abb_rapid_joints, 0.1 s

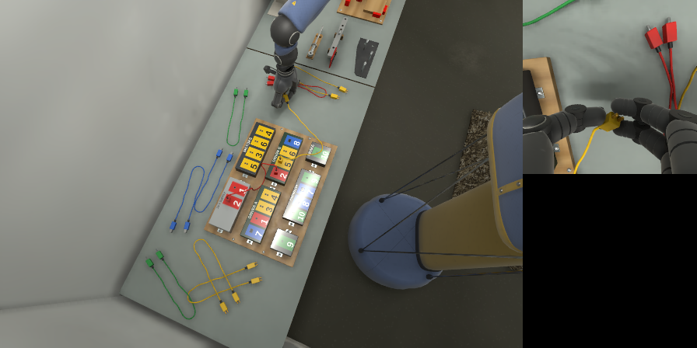R joints 89 46 -124 95 -56 -4 -107, 735 -370 912, 0 0 -100, -42 -91 0, 6, tips 0 -16 158, 15 10 158, -15 14 160. Torso joints 936. Base. Camera 674 316 2005, 9 -31 -95, -99 -14 -5
MoveAbsJ [89.1,46.1,-123.5,95.1,-55.8,-3.7,-107.3], vmax, fine, tool0;
g_MoveTo 6.0;
Set_thumb [0.0,-16.3,157.8];
Set_index [15.2,10.5,157.7];
Set_middle [-15.2,14.0,159.7];
Set_torso [936.2];
Set_base [0.0,0.0,0.0];

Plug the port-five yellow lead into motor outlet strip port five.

MoveAbsJ [86.4,45.3,-123.6,93.0,-53.6,-4.8,-108.1], vmax, fine, tool0;
g_MoveTo 0.0;
Set_thumb [0.0,-11.4,155.8];
Set_index [15.2,10.0,157.5];
Set_middle [-15.2,7.3,156.7];
Set_base [0.1,-0.1,0.0];
